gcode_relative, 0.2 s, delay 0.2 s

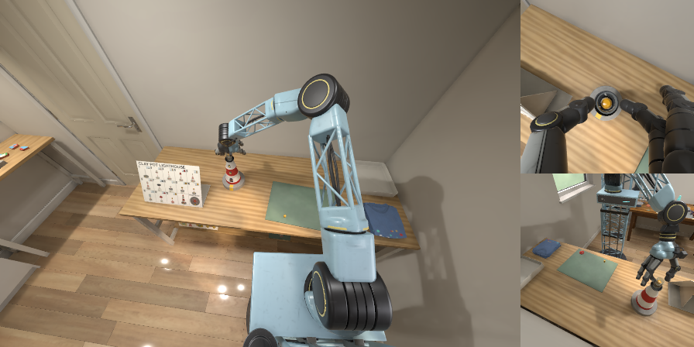R 794 431 323, 46 18 -87, 36 -93 0, 43, tips 0 -33 176, 30 97 176, 0 32 178, -30 96 176. Camera 16 206 1085, 63 2 -78, 3 -100 0

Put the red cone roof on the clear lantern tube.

G91 G1 X-19.4 Y-37.0 Z15.4 A-0.1 B0.4 C-2.5 S64.0
M100 (index) 0.0 6.0 -5.1
M100 (ring) 0.0 3.9 -3.5
